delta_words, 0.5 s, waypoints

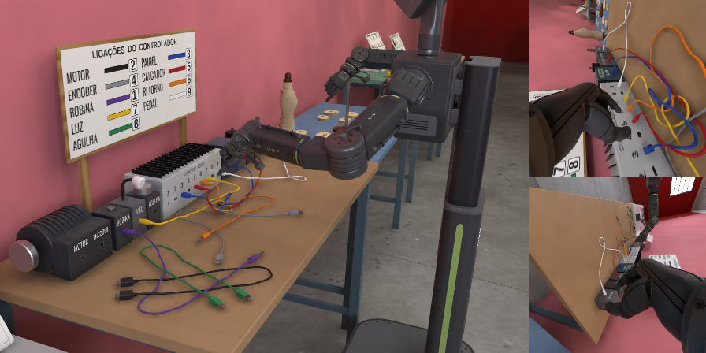R 259 428 2172, -55 81 18, -31 0 -95, 14, tips 12 21 104, 13 58 105, 6 36 62, -8 34 55, -18 33 50. L -113 529 1567, -64 75 16, -22 1 -97, 17, tips 13 -19 104, 13 -60 105, 6 -37 63, -9 -34 55, -18 -32 50. Base. Camera 652, 1 33 94, 100 -2 0

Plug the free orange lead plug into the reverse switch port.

R right 0 open 1t500500500i500499500m500500500r500500500l501500499 L left 10 down 12 near 75 ccw 35 tipleft 2 open 1t500501500i500500500m500500500r500500500l500500500 B500500500
